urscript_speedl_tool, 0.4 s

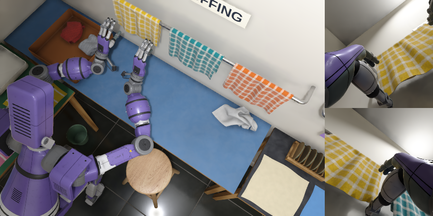R -53 1037 700, 55 -22 80, -12 -97 -19, 92, tips 15 -7 124, 21 100 126, 4 100 125, -12 101 122. L -212 1046 810, 55 -22 80, 12 98 18, 92, tips 15 7 124, 21 -100 126, 4 -100 125, -13 -101 122. Base. Camera 2126, 1 93 35, 100 -1 0

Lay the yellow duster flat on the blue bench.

speedl(in_tool([0.002, -0.002, 0.043, -0.18, 0.00, 0.01]), a=5) # right
rq_move(11) # right
set_thumb([0.000, 0.000, 0.000]) # right
set_index([0.000, 0.000, 0.000]) # right
set_middle([0.000, 0.000, 0.000]) # right
set_ring([0.000, 0.000, 0.000]) # right
speedl(in_tool([0.000, -0.001, 0.041, 0.17, 0.00, 0.00]), a=5) # left
rq_move(11) # left
set_thumb([0.000, 0.000, 0.000]) # left
set_index([0.000, 0.000, 0.000]) # left
set_middle([0.000, 0.000, 0.000]) # left
set_ring([0.000, 0.000, 0.000]) # left
set_base([0.000, 0.000, 0.000])
